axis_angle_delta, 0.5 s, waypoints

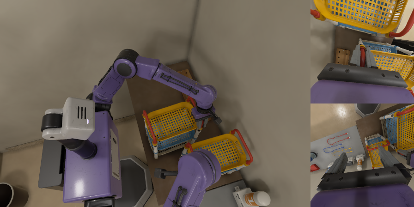R 390 -167 1398, 0 0 -100, 0 100 0, 94. L 547 89 1184, 4 -23 -97, -98 -18 1, 16. Base. Camera 292 -225 2051, 5 47 -88, 99 -15 -2

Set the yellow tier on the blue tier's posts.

right position: 0.0 0.0 0.0
left position: 0.1 0.0 -3.1; rotation: 0.43 0.90 0.01 0.4; gripper: 0.0
base: 0.0 0.0 0.0
